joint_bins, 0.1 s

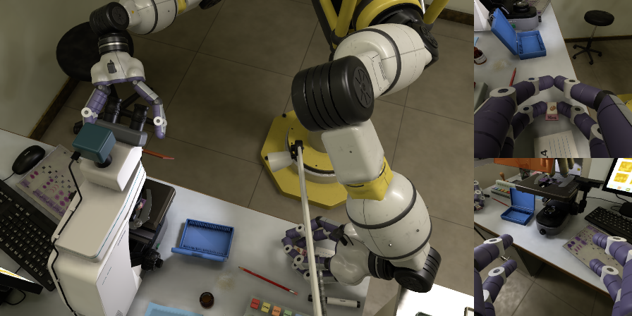R joints 64 -9 -41 62 -106 71 -132, 800 339 141, 0 85 -53, 100 0 0, 158, tips 29 -92 235, 29 92 234, -29 92 234, -29 -92 235. L joints 130 31 112 120 -101 -93 -85, 386 715 46, 65 -50 -58, -61 -79 0, 0, tips 29 12 234, 29 -10 234, -29 -24 234, -29 20 234. Torso joints 486. Camera 618 1141 1274, -9 -51 -86, -98 18 -1

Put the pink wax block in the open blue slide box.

128 128 128 128 128 128 128 200 128 128 128 128 128 128 128 128 128 128 128 128 129 127 127 128 127 127 129 0 128 128 128 128 128 128 128 128 128 128 128 128 128
